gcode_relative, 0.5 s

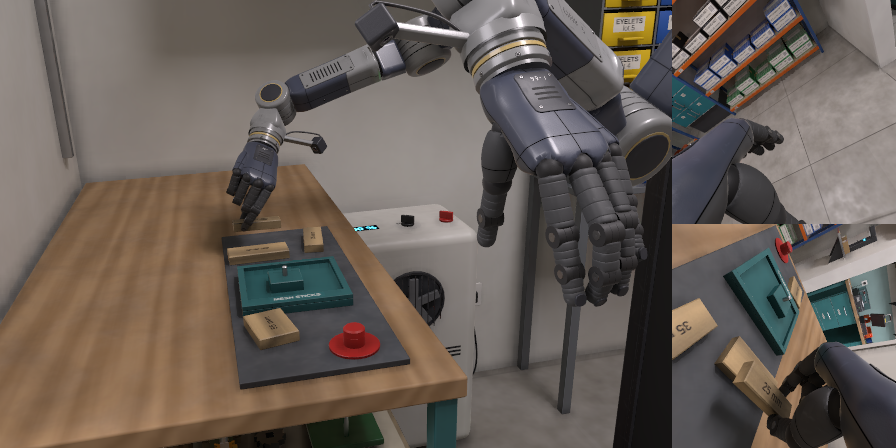R 500 -447 67, 45 -8 -89, 28 96 5, 9, tips 14 28 124, 16 61 125, 7 44 63, -10 41 57, -22 41 51. L 506 245 238, 0 0 -100, -14 -99 0, 96, tips 15 12 123, 21 -106 124, 4 -106 125, -13 -107 122, -28 -104 102. Base. Camera 831 571 421, -42 -84 -33, -89 46 -4

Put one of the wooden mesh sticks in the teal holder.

T1 G91 G1 X29.4 Y115.4 Z11.5 A0.3 B-0.1 C-0.8 S0.0
T1 M100 (index) 0.0 1.2 0.8
T1 M100 (middle) 0.0 1.0 -0.4
T1 M100 (ring) -0.9 1.0 -1.0
T1 M100 (little) -0.5 1.3 -1.1
T2 G91 G1 X-0.3 Y0.3 Z0.0
